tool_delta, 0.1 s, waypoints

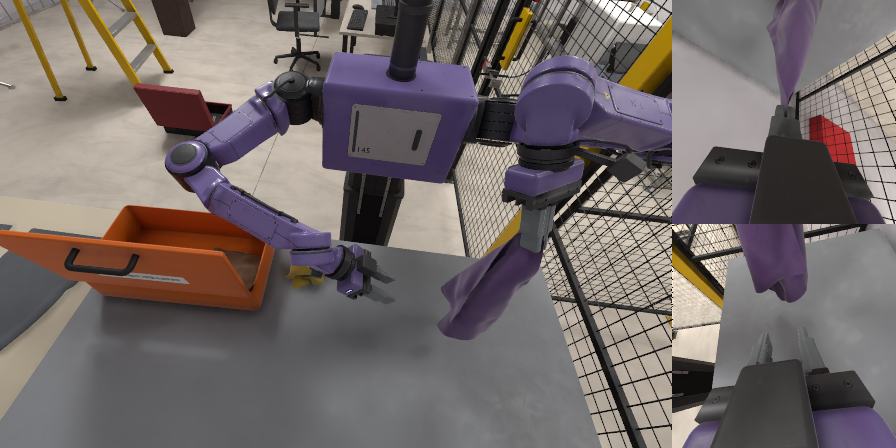R 139 609 308, 79 61 -8, -9 0 -100, 39. L 324 376 277, 19 88 -43, 91 0 41, 2. Base. Camera 1657, 4 78 62, 100 -4 0

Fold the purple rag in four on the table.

R508504508503502498500 L499501501514500526498 B500500500
